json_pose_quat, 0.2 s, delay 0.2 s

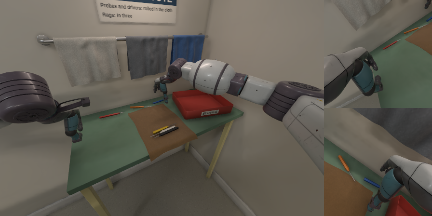R 968 -230 63, 10 3 -99, 95 28 11, 85, tips 22 -14 152, 22 130 153, 8 54 92. L 683 182 96, 1 0 -100, -98 -20 -1, 10, tips 24 -37 133, 26 -80 135, 9 -54 93. Base. Head -17 33. Camera 266 -26 436, 80 -25 -54, -29 -96 0
{"right": {"position": [0.968, -0.230, 0.063], "rotation": [0.032, 0.598, 0.800, 0.043], "gripper": 0.085, "thumb": [0.022, -0.014, 0.152], "index": [0.022, 0.130, 0.153], "middle": [0.008, 0.054, 0.092]}, "left": {"position": [0.683, 0.182, 0.096], "rotation": [0.002, -0.774, 0.633, -0.005], "gripper": 0.010, "thumb": [0.024, -0.037, 0.133], "index": [0.026, -0.080, 0.135], "middle": [0.009, -0.054, 0.093]}, "base": [0.000, 0.000, 0.000], "head": [-0.297, 0.576]}

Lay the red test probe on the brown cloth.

{"right": {"position": [0.969, -0.230, 0.062], "gripper": 0.060, "thumb": [0.022, 0.006, 0.153], "index": [0.022, 0.115, 0.155], "middle": [0.008, 0.054, 0.093]}, "left": {"position": [0.708, 0.173, 0.092], "rotation": [0.004, -0.771, 0.636, -0.008]}}
